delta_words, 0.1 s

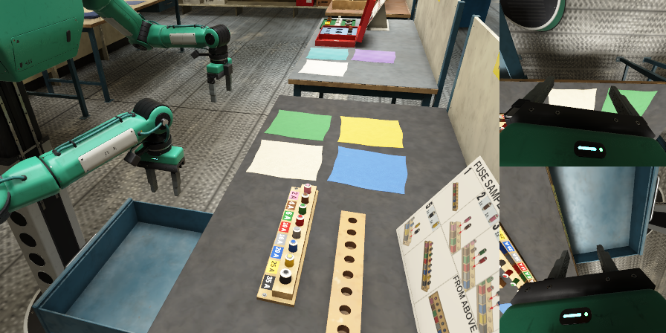R -236 575 802, -1 100 1, -96 -1 27, 55. L -121 533 1352, 1 100 0, 42 0 91, 110. Base. Camera 1555, -1 54 84, 100 3 0

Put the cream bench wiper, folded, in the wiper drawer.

R left 1 near 1 L left 1 up 1 near 2 tipaway 0 B505512500
